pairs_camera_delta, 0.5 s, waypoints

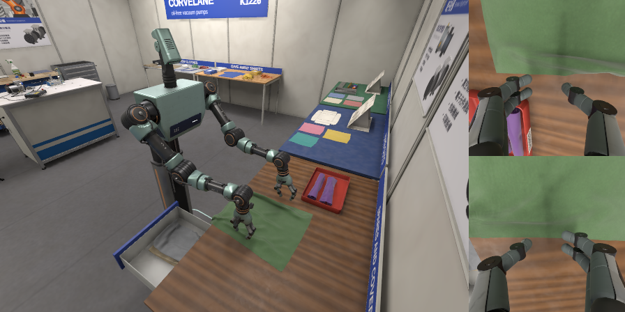R 39 362 998, 2 84 54, 83 29 -48, 46, tips 0 -32 146, 12 31 146, -12 31 146. L 294 226 1190, 20 88 43, -80 -10 58, 46, tips 0 32 145, 12 -31 147, -12 -31 146. Base. Camera 1716, -2 -84 -55

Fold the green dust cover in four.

R: position x=+1 y=+4 z=+3 rotation rx=-0.1 ry=+0.1 rz=-0.2 grip=+1 thumb thumb_x=+0 thumb_y=-1 thumb_z=+0 index index_x=+0 index_y=+0 index_z=+0 middle middle_x=+0 middle_y=+0 middle_z=+0 | L: position x=+10 y=+36 z=+11 rotation rx=-0.5 ry=+0.3 rz=-0.5 grip=+1 thumb thumb_x=+0 thumb_y=+0 thumb_z=+0 index index_x=+0 index_y=-1 index_z=+0 middle middle_x=+0 middle_y=+0 middle_z=+0 | base forward=+0 left=+0 turn_left=+0.0
